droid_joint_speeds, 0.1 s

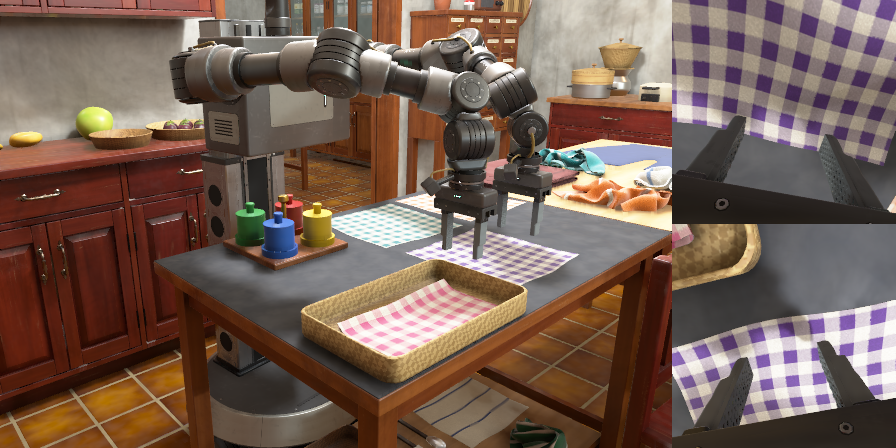R joints 98 -5 -123 50 -68 27 -117, 645 -74 39, 0 0 -100, -100 8 0, 60. L joints 98 -1 -126 49 -66 30 49, 661 123 41, 0 0 -100, -100 8 0, 68. Torso joints 642. Base. Camera 1181 -994 418, -65 69 -30, 73 68 -1

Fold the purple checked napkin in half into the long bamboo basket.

[-0.05, -0.01, -0.02, -0.03, 0.03, -0.01, 0.00, 0.45, -0.03, -0.01, -0.01, -0.02, 0.02, -0.01, 0.00, 0.38, 0.000, 0.000, 0.000, 0.00]
